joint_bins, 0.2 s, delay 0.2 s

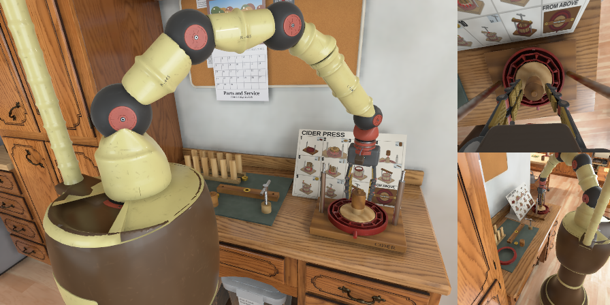R joints 37 51 27 61 0 41 -40, 598 -432 139, 0 0 -100, 3 -100 0, 54. Torso joints 415. Base. Camera -343 -541 699, 76 52 -39, 53 -84 -9

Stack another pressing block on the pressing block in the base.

129 114 133 142 127 124 128 124 128 128 128 128
